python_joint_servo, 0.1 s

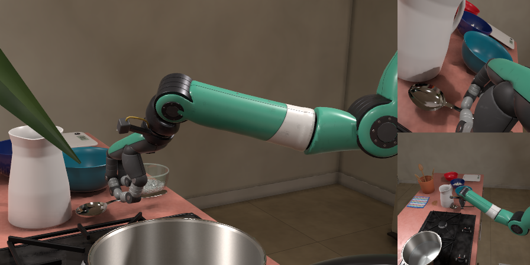R joints 30 22 81 -27 -76 55, 622 -398 24, 9 0 -100, 12 -99 1, 0, tips 24 47 132, 28 65 134, 9 54 84. Camera 1001 580 425, -48 -85 -24, -87 49 2
arm.servo_j([0.518, 0.379, 1.415, -0.479, -1.333, 0.965])
arm.gripper.move(0.000)
arm.move_thumb(0.024, 0.047, 0.132)
arm.move_index(0.028, 0.065, 0.134)
arm.move_middle(0.009, 0.054, 0.084)

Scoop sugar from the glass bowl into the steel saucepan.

arm.servo_j([0.512, 0.421, 1.454, -0.511, -1.428, 0.851])
arm.move_thumb(0.024, 0.048, 0.132)
arm.move_index(0.028, 0.064, 0.133)
arm.move_middle(0.009, 0.054, 0.086)
